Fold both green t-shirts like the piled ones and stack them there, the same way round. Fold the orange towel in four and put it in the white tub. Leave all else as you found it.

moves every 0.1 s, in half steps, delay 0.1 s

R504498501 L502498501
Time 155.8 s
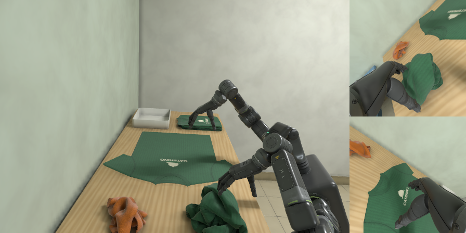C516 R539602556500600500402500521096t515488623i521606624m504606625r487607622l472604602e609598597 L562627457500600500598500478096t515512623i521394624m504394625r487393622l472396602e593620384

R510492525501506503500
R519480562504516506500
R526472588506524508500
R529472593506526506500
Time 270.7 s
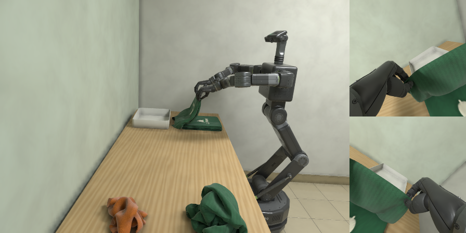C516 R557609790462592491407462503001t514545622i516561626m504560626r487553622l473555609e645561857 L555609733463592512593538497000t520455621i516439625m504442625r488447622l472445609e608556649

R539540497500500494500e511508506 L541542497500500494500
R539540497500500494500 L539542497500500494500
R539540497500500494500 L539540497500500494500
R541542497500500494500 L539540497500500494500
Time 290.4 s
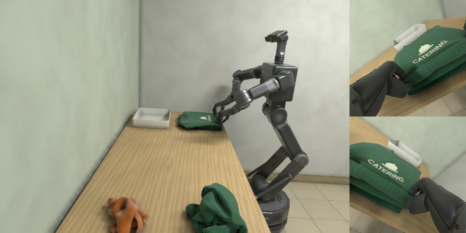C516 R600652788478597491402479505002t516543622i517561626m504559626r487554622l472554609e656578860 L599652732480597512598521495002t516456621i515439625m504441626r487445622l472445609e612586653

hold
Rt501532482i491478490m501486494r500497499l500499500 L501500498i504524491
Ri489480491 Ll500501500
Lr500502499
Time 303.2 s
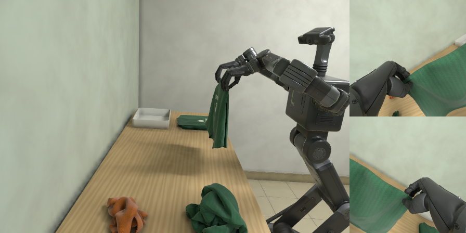C516 R570556626469595491405469505001t519542623i525559626m505559627r487551622l472552609e637534701 L567556569470595512595531495001t519457622i523439626m503442625r487447622l472447609e611526483

hold
hold
hold
hold
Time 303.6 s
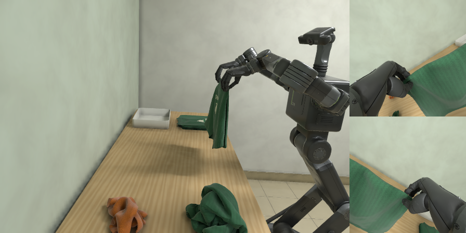C516 R570556625469595491405469505001t519542623i525559626m505559627r487551622l472552609e637534701 L567556569470595512595531496001t519457622i523439626m503442625r487447622l472447609e611526483

hold
hold
hold
hold
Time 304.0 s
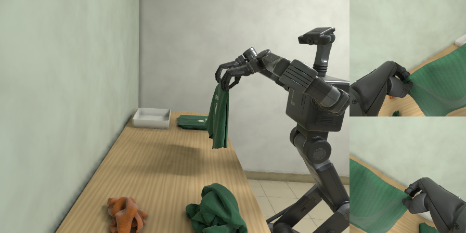C516 R570556625469595491405469505001t519542623i525559626m505559627r487551622l472552609e637534701 L567556569470595512595531496001t519457622i523439626m503442625r487447622l472447609e611526483

hold
hold
hold
hold
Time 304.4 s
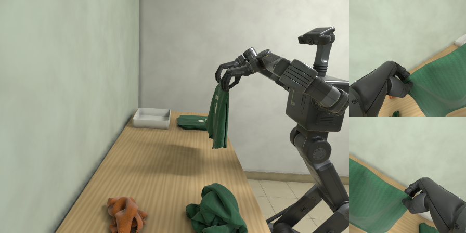C516 R570556625469595491405469505001t519542623i525559626m505559627r487551622l472552609e637534701 L567556569470595512595531496001t519457622i523439626m503442625r487447622l472447609e611526483

hold
hold
hold
hold
hold
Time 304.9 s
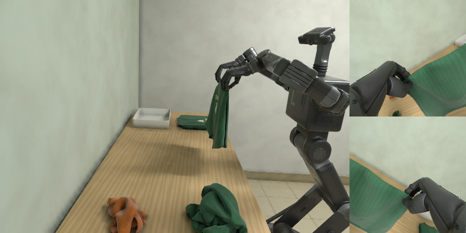C516 R570556625469595491405469505001t519542623i525559626m505559627r487551622l472552609e637534701 L567556569470595512595531495001t519457622i523439626m503442625r487447622l472447609e611526483

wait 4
R518516496499500496500 L518516496499500496500
R534536495499500491500 L534536493499500491500
R542546494500500487500 L542546494500500489500
R543544492500500487500 L542546494500500487500
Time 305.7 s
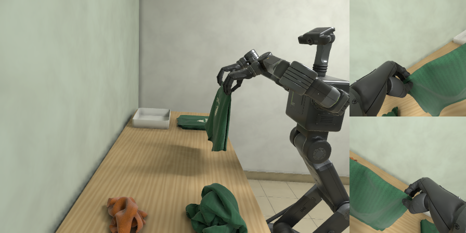C516 R574561625473596490404473505001t519542623i525559626m505558626r487551622l472552609e637535702 L571561568474596512596527495001t519457622i523439626m503442625r487447622l472447609e611528482

R541544491500500487500 L541546491500500487500
R541544493500500487500 L541544491500500489500
R541544493500500487500 L541544493500500489500e500508494
R536544494500500489500t501533481 L536544494500500489500
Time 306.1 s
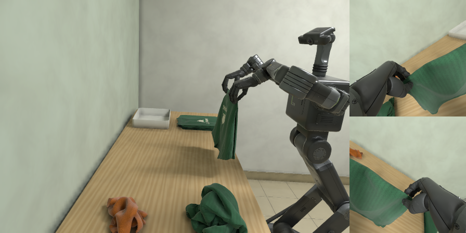C516 R583571623481598490402482505001t519542623i525559626m505558626r487551622l472552609e637538703 L580571567482598512598519495001t519457622i523439626m503442625r487447622l472447609e610531481

R511540498 L512540496
R483534500500500500500e496512501 L485534499
R468534500 L470534500499500502500
R466532499501500503500 L466532501
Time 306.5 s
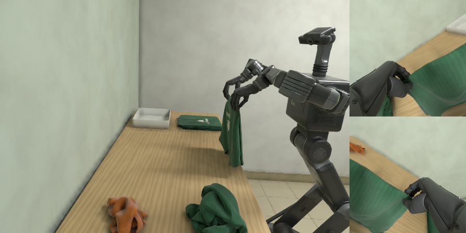C516 R584579623484598490401485505001t519542623i525559626m505558626r487551622l472552609e637541703 L581579567486598511599515495001t519457622i523439626m503442625r487447622l472447609e609535480

R468532500501498504500 L466534501501502504500
R468530501 L468532500
R466534501 L466534499501500503500
R464536500499500502500 L463536502
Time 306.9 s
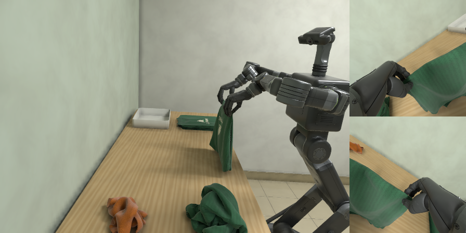C516 R576587623483598490402483504001t519542623i525559626m505558626r487551622l472552609e635545703 L573587567484598511598517495001t519457622i523439626m503442625r487447622l472447609e608540480

R460538501 L459538503501500503500
R459540503 L460538501e494520506
R459540503501500503500 L460540501
R460538501e484512490 L460538501
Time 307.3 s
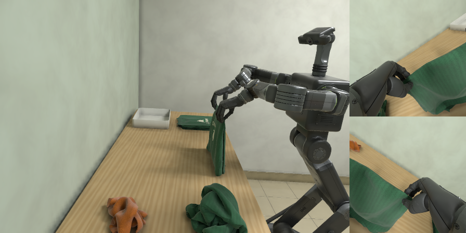C516 R567596624482598490402483504001t519542623i525559626m505558626r487551622l472552609e631549701 L564596567483598512598518495001t519457622i523439626m503442625r487447622l472447609e606545481

R460538501 L460538501499500502500
R460536501499502502500 L460538501
R460538501 L460540501501500503500
R460538501499500504500 L460538501
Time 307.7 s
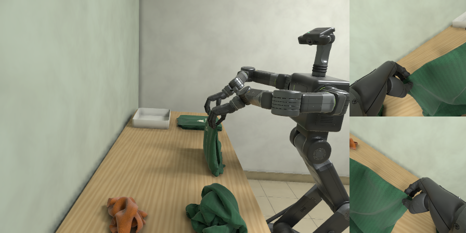C516 R558604624481598491402482505001t519542623i525559626m505558626r487551622l472552609e628553698 L555604568482598511598518495001t519457622i523439626m503442625r487447622l472447609e604551483

R460540501 L460538501e492522512
R460540501e483518483 L460538501499500502500e490518516
R461540503 L461538501e493522514
R459532503501500503500 L460534501501500503500e491518518
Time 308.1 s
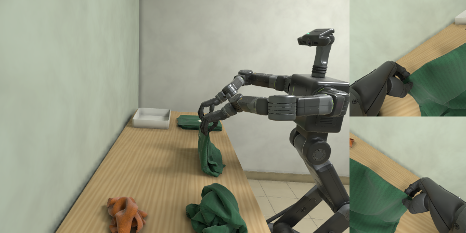C516 R549613624480598490402481505001t519542623i525559626m505558626r487551622l472552609e624558696 L546613568482598511598519495001t519457622i523439626m503442625r487447622l472447609e602556486

R460544501 L460544501
R460540501499500502500 L460540501501500503500
R459534503 L460534501
R461536501 L461538501
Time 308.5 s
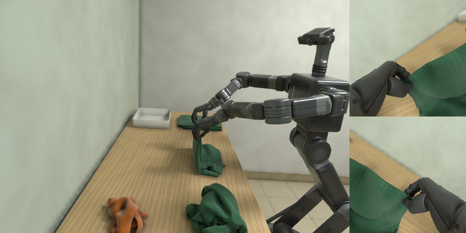C516 R539622625480597490402480504001t519542623i525559626m505558626r487551622l472552609e620561692 L537622569481597512598520495001t519457622i523439626m503442625r487447622l472447609e601560490

R462538499501500503500 L461538501499500502500
R463536502 L464538500
R463536502e482518473 L464536500501500504500e490520528
R463536502499500502500e482516473 L464536500
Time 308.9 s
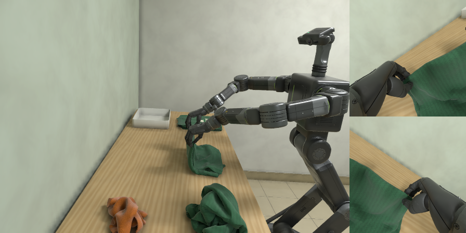C516 R531630626479597491402479504001t519542623i525559626m505558626r487551622l472552609e617566687 L528630569480597511598521495001t519457622i523439626m503442625r487447622l472447609e599566494

R464536500499500504500e483520471 L463536502
R464536500 L464538500
R464536500501502503500 L462534499501498503500
R464536500501502503500 L464536500
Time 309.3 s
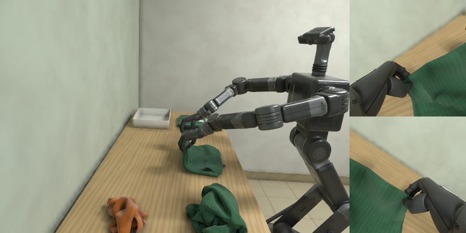C516 R522638626478597490403478504001t519542623i525559626m505558626r487551622l472552609e613570681 L520639569479597512597522495001t519457622i523439626m503442625r487447622l472447609e598570500

R464536500 L463534502501500504500
R463536502499500504500 L463536502
R463536502 L463536502
R465534503501500503500 L466536501499500502500
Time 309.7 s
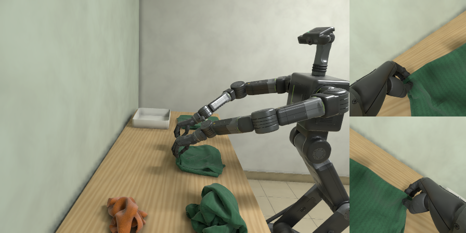C516 R514647626476597490403477505001t519542623i525559626m505558626r487551622l472552609e610576674 L511647570477597512597523495001t519457622i523439626m503442625r487447622l472447609e597576508

R472528501 L472530501
R479522499 L479522499
R483518500 L483518500
R483516500 L483516500
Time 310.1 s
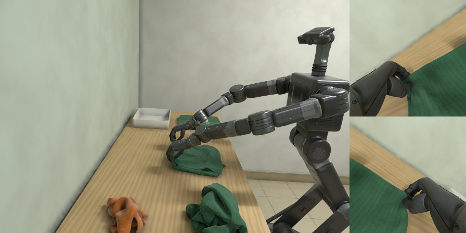C516 R508653626476597491403476505001t519542623i525559626m505558626r487551622l472552609e608580665 L505653570477597512597524495001t519457622i523439626m503442625r487447622l472447609e597581517

R483518500 L483516500
R483518500 L483518500
R483520500 L483518500
R485516499 L485514499
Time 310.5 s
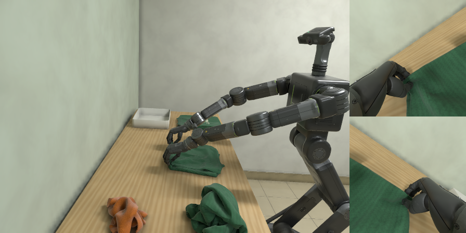C516 R504658627476597491403476505001t520542623i525559626m505558626r487551622l472552609e606583658 L501658570477597512597524495001t519457622i523439626m503442625r487447622l472447609e598584525

R492508499 L494508500
hold
hold
hold
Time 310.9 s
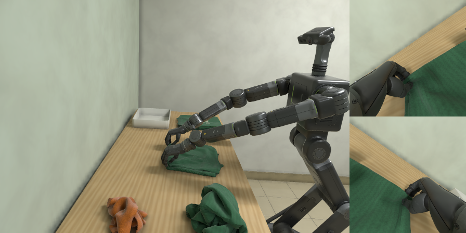C516 R502660627475597491403476505001t520542623i525559626m505558627r487551622l472552609e605585652 L499660571477597512597524495001t519457622i523439626m503442625r487447622l472447609e600587534

hold
hold
hold
R504498501
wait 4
L503496499
Rt500529485i495478491m499488494l500501500 L501496498t500473486i497522491m502511495l500499500
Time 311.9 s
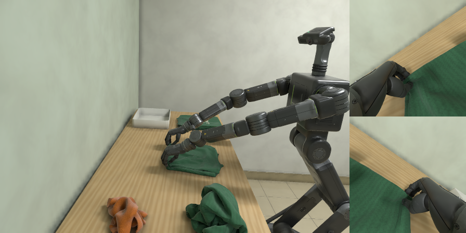C516 R502660627475597491403476505001t520542623i525559626m505558627r487551622l472552609e605585652 L499660571477597512597524495001t519457622i523439626m503442625r487447622l472447609e600587534

R500496500t498514494i495487495m499493496r500503500l500504500 Lt498488495i498513495m501505497r500497500l500495500
R498496499t496495500i495499498m499502498r500511500l500511500 L501496498t496506501i498502498m501498499r501492499l500492500
R499496497t495494501i494499499m500499499r500507500l500506500 L499494497t496509502i499501499m500499500r500493499
R499496497t497487501i497504498m501505499r501508500l500510500 L498494499t496516502i499496499m501493500r501491499l500491500
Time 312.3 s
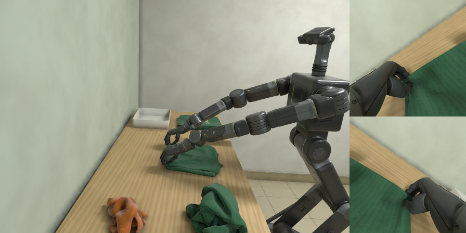C516 R501659627475597491403476505005t517539623i522560626m504559625r487557622l472559609e605585651 L498660570477597512597524495005t518460623i521439626m504440625r487442622l472441609e601588537

R500496500t497485501i498508499m501508499r500508500l500508500e496496488 Lt497516502i500493500m501491500r500492500l500491500e508504532
Rt498486500i499509499m500508499l500508500 Lt498513501m500493500
R503492499t499489500i500505500m500504500 Lt500503500i500497500m500498500
Ri501500501r500502500 Lt501498500e504502508
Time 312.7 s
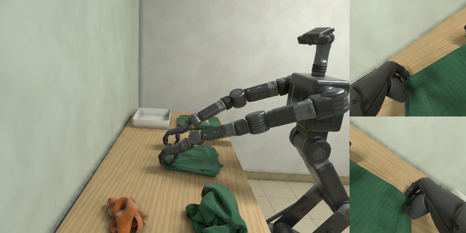C516 R500659627475597491403476505028t514524624i520567624m504567624r487566622l472568609e604584650 L497659571477597512597524495029t514476625i521433625m504433625r488434621l472432609e602589542

Rt501506500i501500501m500500501r500498500l500498500 Li500501500
Rt502517497i500496499m500498499 Lt500498500
Rt503527493i500491497m500496498
Rt503524493i500490497m500495498
